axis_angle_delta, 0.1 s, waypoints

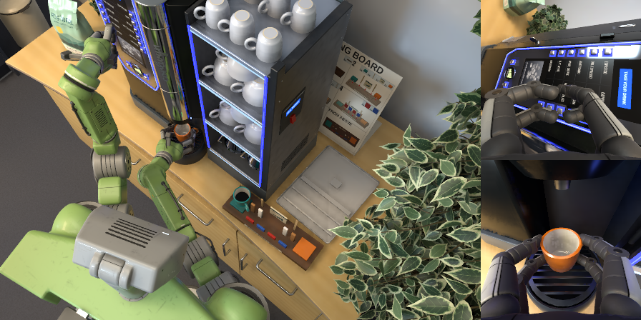R 588 315 102, 90 16 -40, 17 -98 0, 50, tips 19 -32 146, 18 34 147, -18 31 146, -18 -30 146. L 564 473 538, 83 39 -41, 40 9 91, 0, tips 1 0 147, 18 -11 108, -18 -11 108, -18 11 108. Base. Camera -19 -275 1493, 39 23 -89, 47 -88 -2

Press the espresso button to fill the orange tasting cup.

right position: -0.1 0.1 0.0; rotation: 0.24 0.15 -0.96 0.9; gripper: 3.6; thumb: 0.0 1.6 -0.4; index: 0.0 -2.5 -0.7; middle: 0.0 -2.2 -0.7; ring: 0.0 2.0 -0.5
left position: 0.1 0.5 0.2; rotation: 0.56 -0.67 0.48 0.3; thumb: 0.0 0.1 0.0; index: 0.0 -0.1 0.1; middle: 0.0 0.0 0.0; ring: 0.0 0.0 0.0
base: 0.0 0.0 0.0
